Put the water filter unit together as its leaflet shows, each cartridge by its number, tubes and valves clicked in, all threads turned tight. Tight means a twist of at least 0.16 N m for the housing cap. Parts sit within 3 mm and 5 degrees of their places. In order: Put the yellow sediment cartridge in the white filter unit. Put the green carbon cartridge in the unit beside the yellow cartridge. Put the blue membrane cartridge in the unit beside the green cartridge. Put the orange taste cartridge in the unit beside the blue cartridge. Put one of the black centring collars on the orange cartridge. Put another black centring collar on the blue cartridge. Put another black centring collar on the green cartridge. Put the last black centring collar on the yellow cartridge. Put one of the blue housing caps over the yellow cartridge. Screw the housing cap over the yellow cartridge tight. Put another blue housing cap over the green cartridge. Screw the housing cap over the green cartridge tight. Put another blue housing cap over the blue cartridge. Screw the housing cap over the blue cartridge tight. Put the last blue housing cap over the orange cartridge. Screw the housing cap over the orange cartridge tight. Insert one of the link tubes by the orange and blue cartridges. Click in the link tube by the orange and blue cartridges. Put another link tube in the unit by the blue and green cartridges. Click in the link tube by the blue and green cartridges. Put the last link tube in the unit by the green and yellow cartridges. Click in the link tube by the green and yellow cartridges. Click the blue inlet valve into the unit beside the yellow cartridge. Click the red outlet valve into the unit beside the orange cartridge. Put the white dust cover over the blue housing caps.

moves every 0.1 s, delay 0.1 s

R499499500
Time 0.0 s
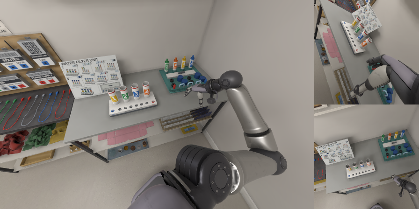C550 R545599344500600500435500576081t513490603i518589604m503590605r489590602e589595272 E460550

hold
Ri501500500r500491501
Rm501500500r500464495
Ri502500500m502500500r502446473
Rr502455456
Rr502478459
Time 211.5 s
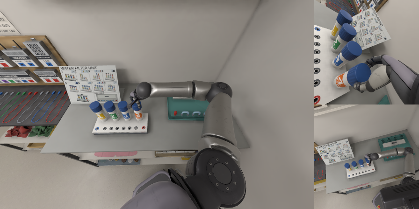C551 R466619349498600500439499579054t513506605i521572605m505573605r492536547e556569321 E469552

Rt500496500i499505500m500504500r500499504
Ri499502500m500502500r500499505
R502500499i499501500r500500506
R519499501500495500500r500499505
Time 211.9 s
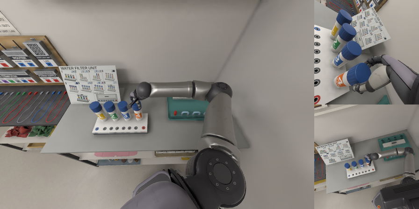C551 R466619349498600500439499579062t513502605i520577605m505577605r492535549e556569321 E469552

R536499502500491500500r500499504
R544499494501488500500
R540499481501486500500i499494501
R522499465500485500500i500491501
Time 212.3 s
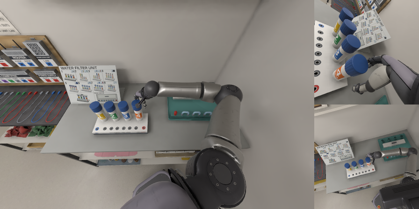C551 R475619350499600500433499574066t513502605i519584604m505577605r492534555e566569316 E469552

R500499456500485500500i502491501
R477500460500485500500i503495500
R463501473500485499500
R459502494500485499500i501502500e470502520
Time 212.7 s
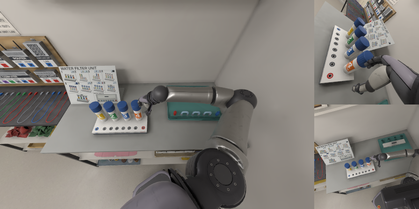C551 R478619339498600501422498562059t513501605i519573605m504572605r492534555e571569312 E469552

R462503515500486499500i500503500m501510500e469503521
R477503536499490499500i500503500m500511500
R493502548499495500500m499511500
R508502542m498506500
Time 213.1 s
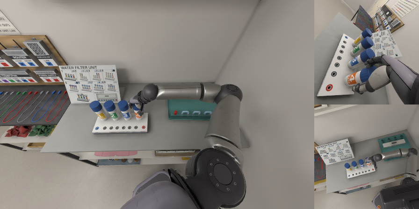C551 R467619340499600500412499548062t513501605i520576605m508576605r492534555e562569319 E469552

R515501527m497499501
R517499515m498497500
R517499510m499495500
R517499508i499491501
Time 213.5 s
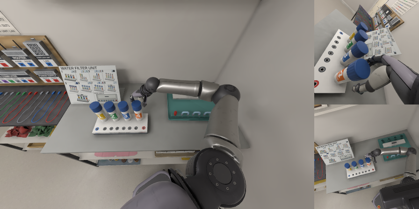C551 R470620351499600500412499547068t513501605i521583604m505581605r492534555e562569318 E469552

R519500505i499489502
R524500493t500501500i500488502
R528500479i500489501
R519500461i501490501m500499500
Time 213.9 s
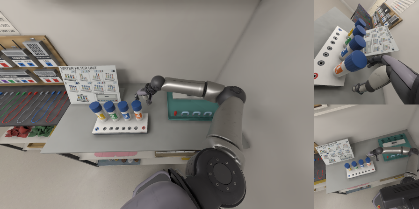C551 R476620353499600500412499548065t513501605i518580605m505577605r492534555e567569315 E469552

R503500450
R479500453
R462501466i502503500e478502516
R454502489i501506500m502506501e466503524
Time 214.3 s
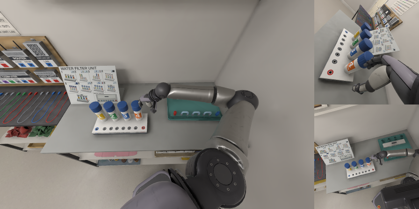C551 R479620341498600500413499548056t513502605i519570606m503571605r492534555e572569311 E469552

R458503514i501506499m502511501
R476503537m501513501
R496503549m499513501
R511502542i500501500m498506500
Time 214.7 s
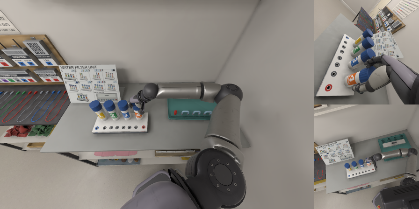C551 R467618341499600500412499547061t513502605i520575605m508577605r492534555e562568319 E469552

R517501525m497499500
R518500513m498496500
R518500507i498493501m499494500
R518500506i498490501
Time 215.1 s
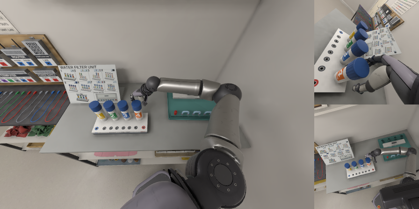C551 R471619351499600500412499547068t513502605i521584604m505582605r492534555e563568318 E469552

R519500503i498488502
R525499491i499486502
R528498478i500487501
R527492475i501489501
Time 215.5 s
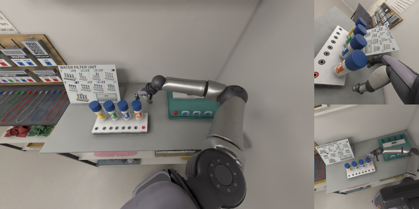C551 R477619353499600500412499548064t513502605i518580605m505577605r492534555e567568315 E469552

R519487483
R502486508i502501500
R483491529i501506500
R464497529i501507500
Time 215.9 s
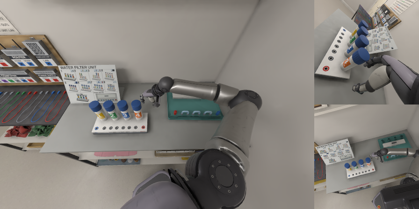C551 R484616349499600500412499548058t513502605i519569606m505577605r492534555e574568311 E469552

R454503515e461502526
R455509491
R464514475
R478511476
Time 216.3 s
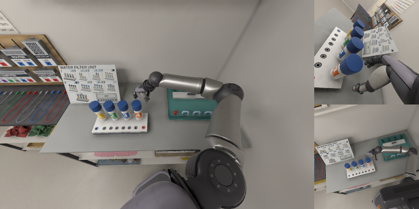C551 R471617355499600499412500547062t513502605i520576606m505577605r492534555e562568318 E469552

hold
hold
hold
hold
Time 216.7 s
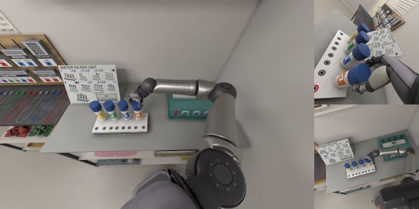C551 R466620349499600500412499548062t513502605i520576606m505577605r492534555e559568320 E469552

Rt500505500i500497500m500495500
hold
Rm500495500
Rt500504500i500497500m500498500
Rt500504500m500501500
Rt500499500
Rt500504500i499500500m500497500
Rt500510500i499497500m500494500r500500498
Rt500515499i499495500m500492499
Ri500494500r500500497
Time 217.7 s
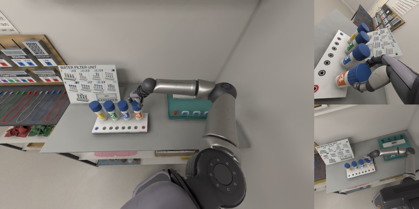C551 R466620349499600500412499548052t513508605i520573606m505573605r492534554e559568320 E469552

R499499499501504500500t500514499i500493500m500492499
R499499500501512500500m500491499r500500498
R499499499500519500500r500500498
R500499500500524500500t502514499r500500498
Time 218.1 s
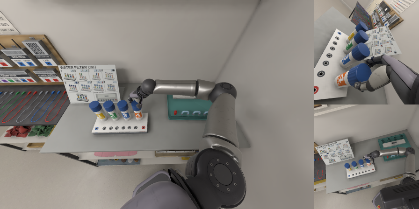C551 R465620349499600500416499554051t512509605i521572606m506573605r492534552e559568320 E469552

R500499500500522500500
R500499500500517500500t504514499r500500498
R500499500500512500500
R500499499500499500500t506515499r500501498
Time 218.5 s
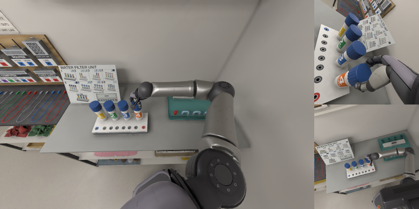C551 R466620349499600500431499572051t510509605i521572606m506573605r492534549e557568321 E469552

hold
hold
hold
Ri498494499r500501499
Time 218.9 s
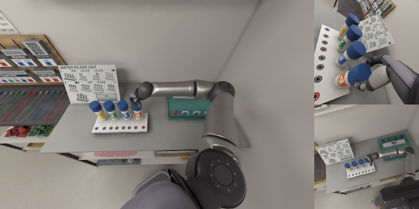C551 R466620349499600500428499570051t512509605i521572606m506573605r492535548e557568321 E469552

Rt504512499i498495500m499492499
Rt502505500i499498500m499497500
Rt500499500i501500500m500501500r500499501
Rt500498500i501502500m500502500r500499501
Rt500497500i500503500m500503500
Rt500496500i500504500m500504500
Rt500494500i499505500m500504500r500499503
Ri499502500r500499505
R499499499t501496500i499501500
R499492499r500500504
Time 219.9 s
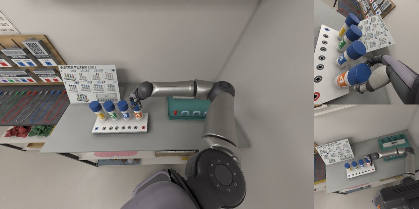C551 R466620349499600500429499570064t512502605i521579606m506579606r492534550e557568321 E469552

R499483499t501501500i500499500m499498500r500500503
R502478499t500510500i500490500m499489500
R507479499i500489500m500488500
R519484500500501500500t500510500i500490500m500488500
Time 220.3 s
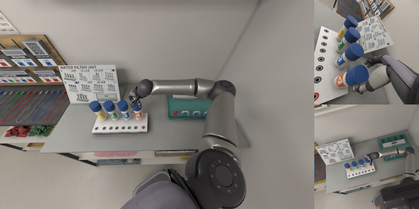C551 R466615349499600500429499570061t513503605i520576606m505576606r492534555e557566320 E469552

R532490501500503500500t500509500i500489500m500488500
R547497502500506500500t500509500i500490500m500494500
R558503503500508499500t500509500i500494500m500494500
R565508504500510499500t500501499i500497499m500497499
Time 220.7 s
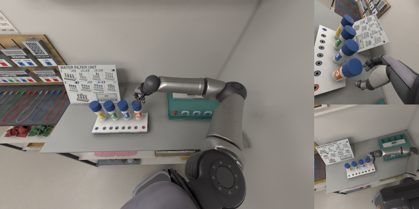C551 R475612350498600500431499572035t513515605i520562606m505561606r492534555e566565316 E469552

R567511504500512499500t500505499i499495499m500494499r500500499
R567514503500513500500t500501500i500498500m500499500r500500501
R567516503500514500500t500507499i500497500m500498500r500500499
R566517504500514499500t500501500i500501500m500501500r500500501
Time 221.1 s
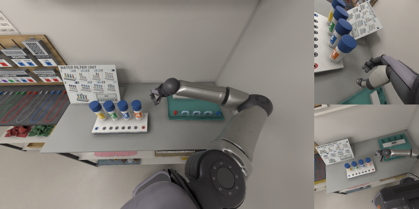C551 R498615351499600501441499581024t513520604i520557605m505557605r492534555e582569303 E469552

R566519504499514499500i500501500m500501500
R566519504500515499500e523504457
R566520504500515499500
R566520504500516499500
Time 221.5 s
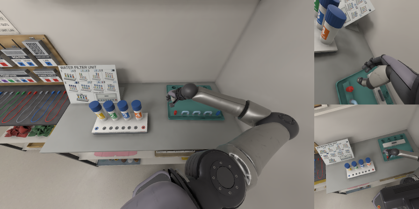C551 R521621353499600500456499590024t513521604i520557605m505558605r492534555e592573287 E469552

R566520504500515499500
R565520504500515499500
R565520504500515500500
R565520504500514500500
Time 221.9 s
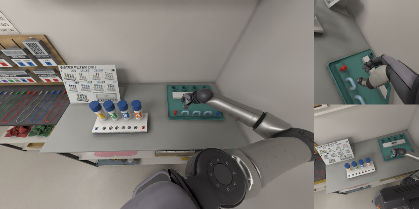C551 R544628355500600501473499596024t513521604i520558605m505558605r492534556e597573274 E469552

R566521504500514500500
R566521504500513499500
R565522504500512499500
R561521504500510499500
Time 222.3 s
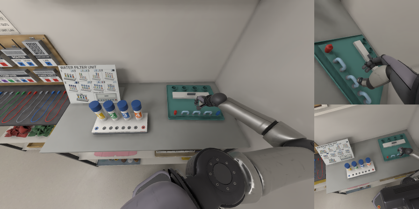C551 R567636357499600500489500599024t513521604i520558605m505558605r492534556e598573267 E469552

R556521504500509499500
R543519503
R530518502
R515513501500501500500
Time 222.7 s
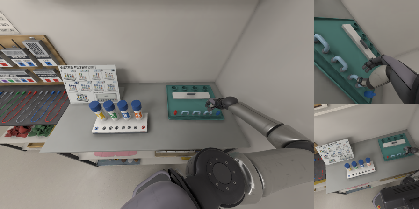C551 R587643358500600500500500600024t513521604i520558605m505558605r492534556e598573266 E469552

R506506501
hold
hold
hold
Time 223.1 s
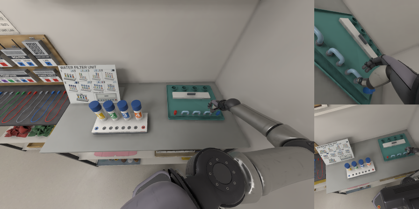C551 R591647359500600500501500600024t513521604i520558605m505558605r492534556e598574267 E469552

hold
hold
R498499501
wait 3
R499506501
R499513502
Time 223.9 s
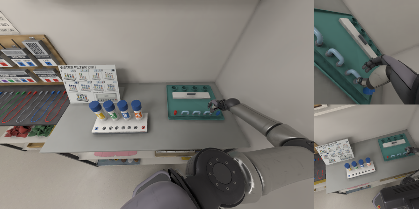C551 R591647359500600500501500600024t513521604i520558605m505558605r492534556e598574267 E469552

R499517501
R499517500
R499511499
hold
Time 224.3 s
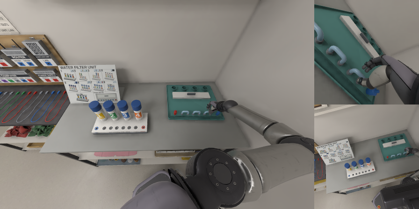C551 R591652359500600500501500600024t513521604i520558605m505558605r492534556e598574269 E469552

hold
Rt500504500i500496500m500496500
Ri500495500m500495500
Rt500504500m500495500
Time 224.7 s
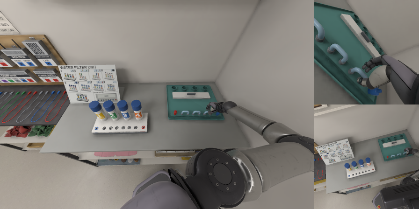C551 R591653359500600500501500600024t513521604i520557605m505558605r492534556e597574270 E469552

Rt500504500i500495500m500495500
Ri500495500m500495500
Rt500504500i500495500m500495500
Rt500504500i500495500m500495500
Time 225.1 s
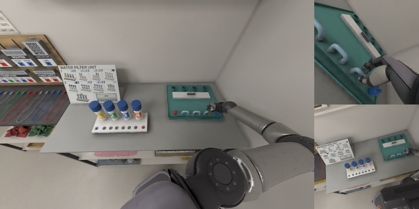C551 R591653359500600500501500600012t513526604i520551605m505551605r492534556e597574270 E469552

Rt500500501i500495500m500495500
Rt500502499i500498499m500499499
R499500500t501508497i499497498m500498498r500500498
Rt501514495i499497498m500497497
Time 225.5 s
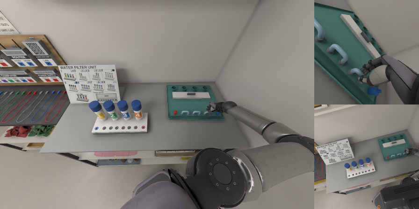C551 R591653359500600500501500600009t513526605i520547606m505547606r492534556e598574270 E469552

Rt501512496r500500497
Ri499494498m499495498
Rr500500498
Rr500500498
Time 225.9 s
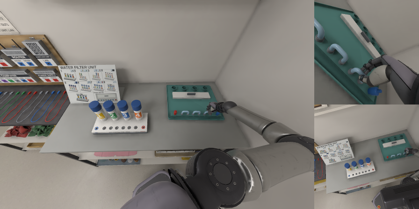C551 R591653359500600500501500600007t513529604i520548605m505548605r492534553e597574270 E469552

Rr500500498
hold
Rr500500498
hold
R499494500
R499485500r500501498
R495474499
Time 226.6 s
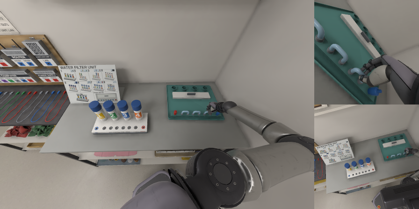C551 R591653359500600500501500600007t513529604i520548605m505548605r492534549e597574270 E469552

R490466497
R479461495
R465458493r499501499
R453459491
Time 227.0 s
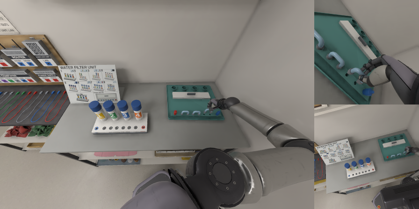C551 R588643359500600500501500600007t513529604i520548605m505548605r492535548e598573266 E469552

R445461489
R442465488
R440467488
R439468488500499500500
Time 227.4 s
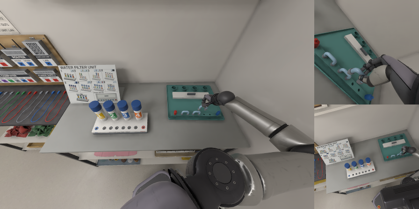C551 R571629355500600500501500600007t513529604i520548605m505548605r491536547e599572263 E469552

R438469487
R438469487
R438470487
R438470488
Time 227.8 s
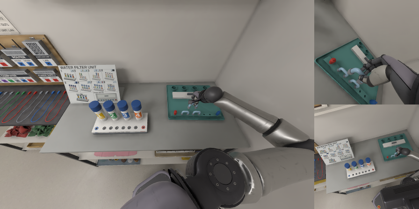C551 R550618351500600501500499600007t513529604i520548605m505548605r491536547e598572268 E469552

R437471487499499500500
R437472487
R436472487
R436474487500499500500
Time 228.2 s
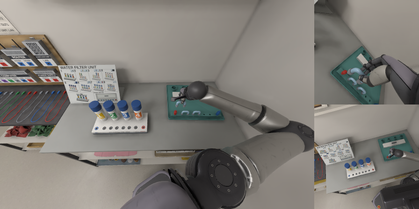C551 R529608346500600500500500600007t513529604i520548605m505548605r491536547e594571283 E469552

R436474487
R436477486
R435479486
R433483485500499500500
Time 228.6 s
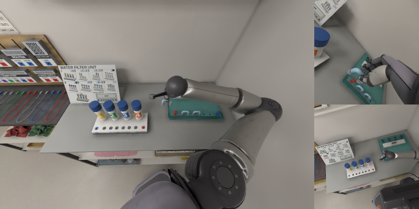C551 R507600342500600500499500600007t513529604i520548605m505548605r491536547e581567303 E469552

R432487485
R433495485e434489537
R434504485e434490529
R438516486500499501500e438491521
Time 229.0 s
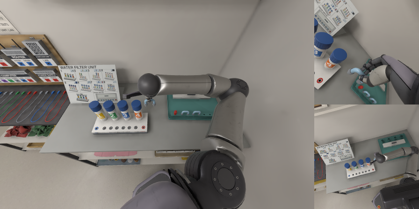C551 R485595337500600500499500600007t513529604i520548605m505548605r491536547e560561319 E469552

R445528488e445497515
R454540490e453508511
R463551491e459519508
R472559493e469526506
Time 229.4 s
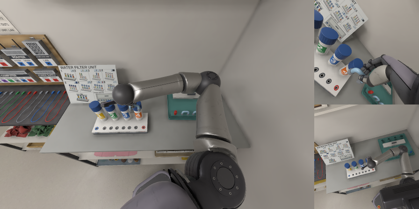C551 R465603333500600500498500600007t513529604i520548605m505548605r491536547e540560325 E469552

R479564494500499500500e475528504
R486565495e481529502
R491563496e486529500
R495553498e490526499
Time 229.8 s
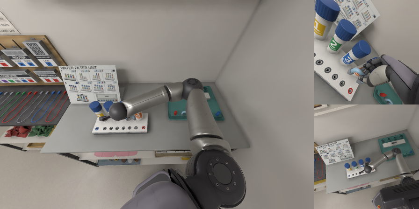C551 R457625331500600500497500600007t513529604i520548605m505548605r491536547e530569326 E469552

R497540498
R499529498
R499520499
R500512499
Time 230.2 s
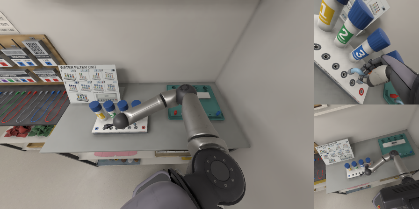C551 R456641330500600500497500600007t513529604i520548605m505548605r491536547e527577326 E469552

R500506499
hold
hold
hold
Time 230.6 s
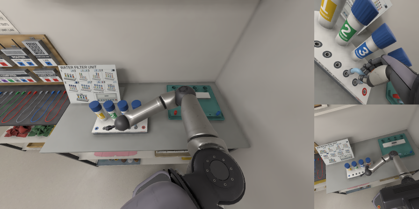C551 R456644330500600500497500600007t513529604i520548605m505548605r491536547e526578326 E469552

hold
hold
R500499498
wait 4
R500501499
R499504499500501500500i498493498m500495498r500501500
R499505499
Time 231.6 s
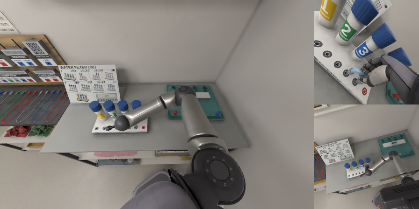C551 R456644330500600500497500600007t513529604i520548605m505548605r491536547e527578326 E469552

R499506498
R499506498
R499506499
R499506499
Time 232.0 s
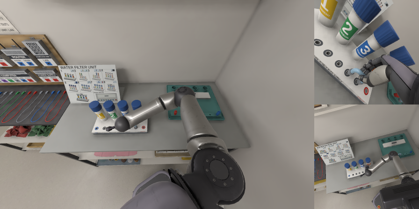C551 R456646330500600500498500600007t513529604i520548605m505548605r491536547e526579326 E469552

R500506499
R500506499
R500505499
hold
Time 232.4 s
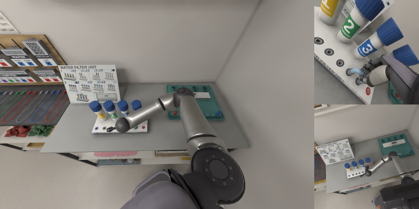C551 R456649330500600500498500600007t513528604i520547605m505548605r491536547e525580326 E469552

hold
R500500499
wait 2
Rt500505499i499497499m500498499
Rt499500500i500499500m500499500
Rt500498500i500502500m500502500
Rt500497500i500503500m500503500
Ri500503500m500503500
